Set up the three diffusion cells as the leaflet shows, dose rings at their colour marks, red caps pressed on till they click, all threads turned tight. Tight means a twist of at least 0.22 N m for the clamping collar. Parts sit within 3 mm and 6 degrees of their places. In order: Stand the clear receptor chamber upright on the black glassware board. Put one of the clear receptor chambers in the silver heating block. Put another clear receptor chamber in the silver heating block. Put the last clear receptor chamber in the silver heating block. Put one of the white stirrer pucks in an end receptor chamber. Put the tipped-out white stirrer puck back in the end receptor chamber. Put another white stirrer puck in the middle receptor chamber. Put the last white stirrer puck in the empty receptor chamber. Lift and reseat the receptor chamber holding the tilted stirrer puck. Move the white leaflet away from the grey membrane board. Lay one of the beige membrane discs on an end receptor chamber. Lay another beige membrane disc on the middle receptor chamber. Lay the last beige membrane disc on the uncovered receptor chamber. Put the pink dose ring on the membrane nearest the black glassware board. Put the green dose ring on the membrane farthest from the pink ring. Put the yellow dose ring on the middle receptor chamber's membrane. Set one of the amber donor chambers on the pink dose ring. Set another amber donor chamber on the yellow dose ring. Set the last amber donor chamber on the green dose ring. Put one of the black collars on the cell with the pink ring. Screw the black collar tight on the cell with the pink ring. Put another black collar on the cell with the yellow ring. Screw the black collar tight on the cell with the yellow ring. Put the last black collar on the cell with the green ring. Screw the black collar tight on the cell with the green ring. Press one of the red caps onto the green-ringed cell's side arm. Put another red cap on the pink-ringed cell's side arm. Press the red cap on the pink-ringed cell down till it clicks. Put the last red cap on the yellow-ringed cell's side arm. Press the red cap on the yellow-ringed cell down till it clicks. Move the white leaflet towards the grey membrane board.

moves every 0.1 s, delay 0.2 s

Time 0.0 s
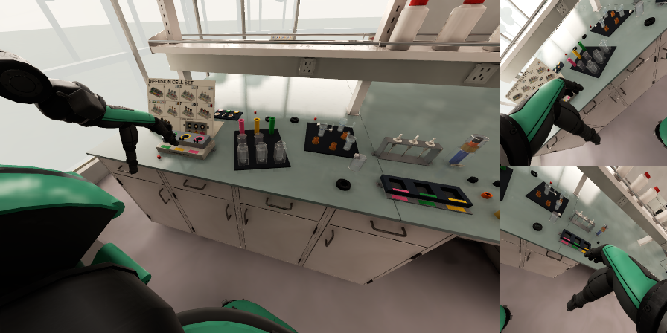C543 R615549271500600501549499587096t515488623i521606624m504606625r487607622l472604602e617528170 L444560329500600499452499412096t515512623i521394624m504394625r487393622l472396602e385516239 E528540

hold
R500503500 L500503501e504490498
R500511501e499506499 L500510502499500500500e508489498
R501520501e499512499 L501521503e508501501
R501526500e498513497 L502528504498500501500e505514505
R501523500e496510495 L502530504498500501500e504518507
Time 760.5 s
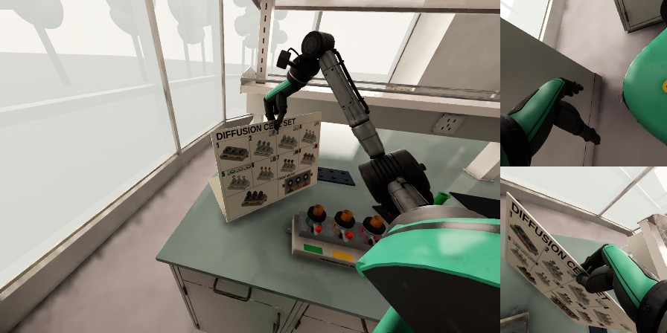C533 R526541379510599492433512574000t517539624i522552626m502549624r490543556l478542551e580546321 L424727204493598481546486412096t515512623i521394624m504394625r487393622l472396602e462601164 E468528

R506492500500506501500
R514490501500509501500
R521491501500511502500t497526488m503489494e517492493
R528495500500512502500e527490487
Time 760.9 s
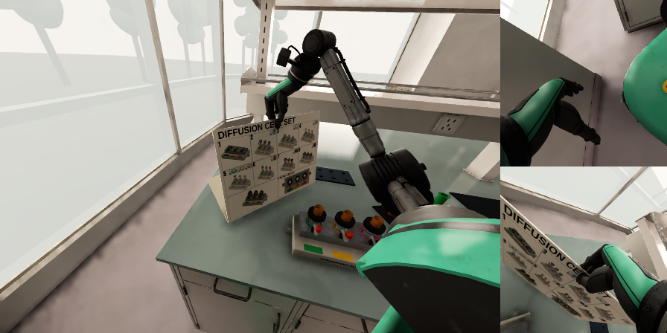C533 R528539379508599491438512577000t516539624i522552626m502549624r490543556l478542551e581545320 L424727204493598481546486412096t515512623i521394624m504394625r487393622l472396602e462601164 E468528

R533499498500512502500e531492483
R534502497500512502500t496526488i498484493m499491495
R535505495500512503500
R534506493500512503500
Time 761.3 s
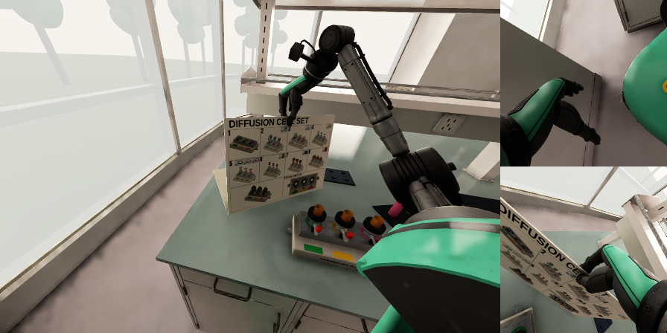C533 R538538379504599491450510586000t516539624i522551626m507550625r490543556l478542551e590542316 L424727204493598481546486412096t515512623i521394624m504394625r487393622l472396602e462601164 E468528

R531507492500512502500
R527508492500512502500
R521507493500510502500
R514505494500508502500
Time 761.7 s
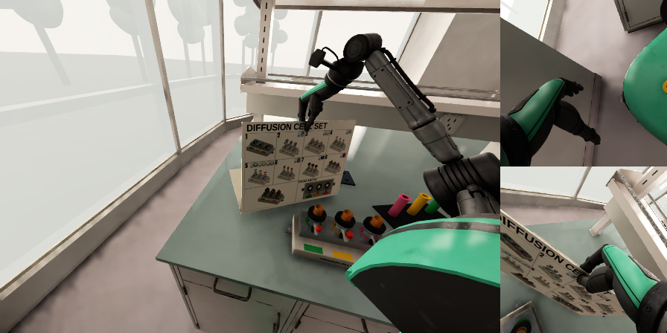C533 R553541376499600491467508594000t515539624i521551626m506551625r490543556l478542551e608534300 L424727204493598481546486412096t515512623i521394624m504394625r487393622l472396602e462601163 E468528

R507506497500505501500
R503511499
R501514504499501501500
R501513509497501501500
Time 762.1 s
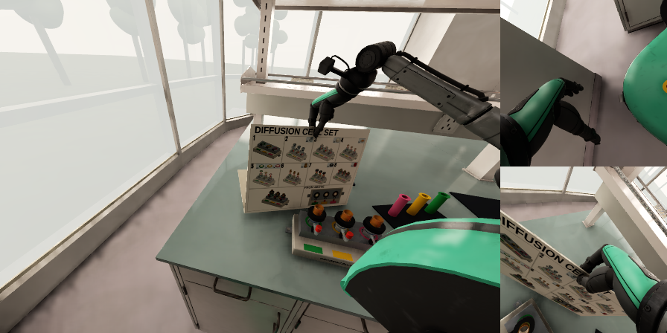C533 R558544374496600491476508597000t515539624i521551626m507551625r490543556l478542551e612525292 L424727204493598481546486412096t515512623i521394624m504394625r487393622l472396602e462601164 E468528

R502511516494500501500
R503509522492500501500
R504509526490500501500
R503509526489500501500
